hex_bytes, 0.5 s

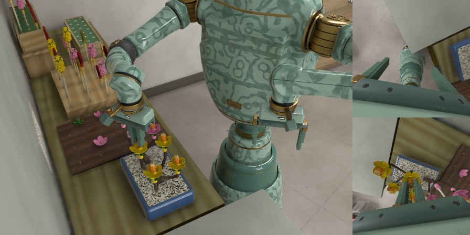R -149 678 737, 1 100 0, -86 1 52, 14. L 245 688 718, 0 100 0, -97 0 24, 110. Base. Camera 949, -4 63 78, 100 6 0

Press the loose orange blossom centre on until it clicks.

8008007F3800800800C11800800800800800800000800800800
